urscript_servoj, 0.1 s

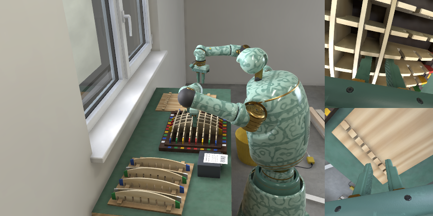R joints 136 51 -114 84 -108 111 -86, 589 -347 181, 0 0 -100, 98 -18 0, 25. L joints 131 23 -113 112 131 -84 121, 472 74 94, -1 1 -100, -26 97 1, 25. Torso joints 165. Base. Camera -97 1543 1001, 42 -79 -45, -90 -44 -6
servoj([2.3750, 0.8817, -1.9828, 1.4606, -1.8885, 1.9412, -1.4998]) # right
rq_move(197) # right
servoj([2.2895, 0.4046, -1.9672, 1.9507, 2.2896, -1.4734, 2.1075]) # left
rq_move(197) # left
set_torso([0.165])
set_base([0.000, 0.000, 0.0000])

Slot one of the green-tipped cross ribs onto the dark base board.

servoj([2.3545, 0.4143, -1.9430, 1.9384, 2.3846, -1.5236, 2.0938]) # left
set_base([0.000, 0.000, 0.0001])
